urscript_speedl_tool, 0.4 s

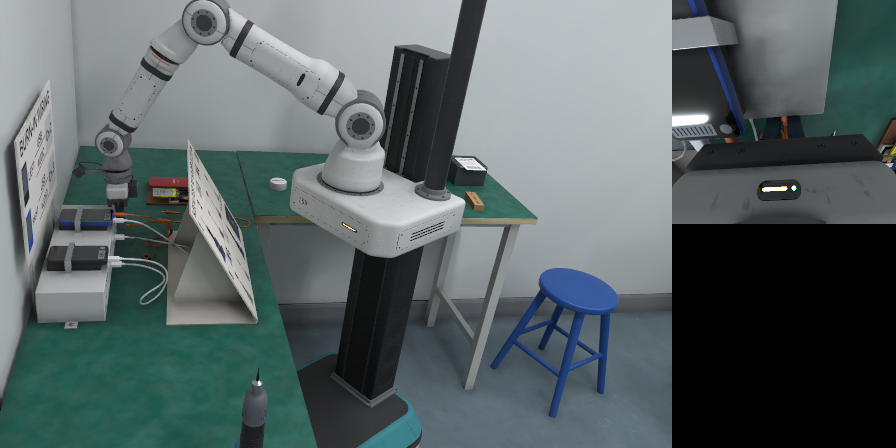R -444 783 1441, 6 100 1, -24 0 97, 9. Base. Camera 828, 6 44 89, 99 -13 0

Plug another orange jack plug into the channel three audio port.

speedl(in_tool([-0.002, 0.001, -0.001, 0.00, -0.01, 0.00]), a=5)
rq_move(200)
set_base([0.000, 0.000, 0.000])
